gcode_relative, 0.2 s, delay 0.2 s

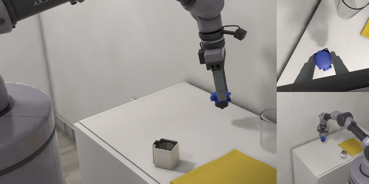R 446 -515 838, -1 -17 -98, -100 4 0, 43. Camera -763 -518 1420, 89 18 -43, 17 -98 -7

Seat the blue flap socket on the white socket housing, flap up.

G91 G1 X-23.9 Y14.3 Z9.8 A-0.1 B-0.1 C-3.8 S35.3
